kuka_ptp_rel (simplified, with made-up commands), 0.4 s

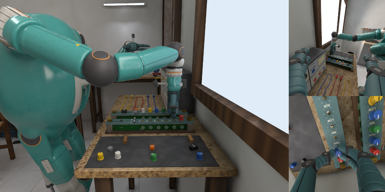R joints 66 35 -45 78 -117 100 146, 532 -153 77, 1 1 -100, 19 98 1, 5, tips 0 -11 145, 12 10 146, -12 12 146. L joints 19 38 37 111 -60 91 -128, 368 293 339, 29 -96 -7, -96 -29 4, 126, tips 0 75 145, 12 -74 147, -12 -74 147. Torso joints 486. Base. Camera 425 -809 314, -1 97 -25, 100 1 -2

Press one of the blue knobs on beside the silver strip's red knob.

R: PTP_REL {A1 -0.60, A2 -0.21, A3 -0.39, A4 -0.31, A5 -0.45, A6 -0.86, A7 -0.20}
R: GRIP(0.0)
R: SET_thumb({thumb_x 0.0, thumb_y 5.1, thumb_z -3.1})
R: SET_index({index_x 0.0, index_y -3.1, index_z -2.0})
R: SET_middle({middle_x 0.0, middle_y -3.1, middle_z -2.0})
